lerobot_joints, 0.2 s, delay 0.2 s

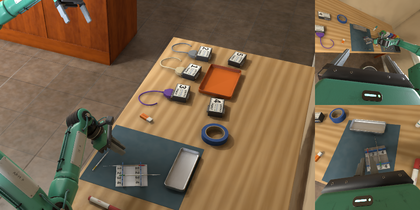R joints 29 41 -47 114 6 -94 -101, 599 -301 107, 58 -37 -72, -55 -84 -1, 15. L joints 68 32 -37 82 -75 88 -17, 674 128 433, -1 -82 -57, -89 -26 38, 110. Torso joints 758. Camera 17 -1326 1312, 45 62 -64, 82 -57 2
{"right_j1.pos": 29.3, "right_j2.pos": 40.8, "right_j3.pos": -46.8, "right_j4.pos": 113.8, "right_j5.pos": 6.0, "right_j6.pos": -94.0, "right_j7.pos": -101.2, "right_grip.pos": 14, "left_j1.pos": 68.1, "left_j2.pos": 31.6, "left_j3.pos": -37.4, "left_j4.pos": 81.9, "left_j5.pos": -74.8, "left_j6.pos": 87.9, "left_j7.pos": -17.1, "left_grip.pos": 100, "t1.pos": 757.7}

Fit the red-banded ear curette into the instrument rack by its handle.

{"right_j1.pos": 30.4, "right_j2.pos": 40.7, "right_j3.pos": -46.5, "right_j4.pos": 121.1, "right_j5.pos": 7.0, "right_j6.pos": -102.1, "right_j7.pos": -100.9, "right_grip.pos": 14, "left_j1.pos": 68.1, "left_j2.pos": 31.6, "left_j3.pos": -37.4, "left_j4.pos": 81.8, "left_j5.pos": -74.8, "left_j6.pos": 87.9, "left_j7.pos": -17.1, "left_grip.pos": 100, "t1.pos": 757.7}
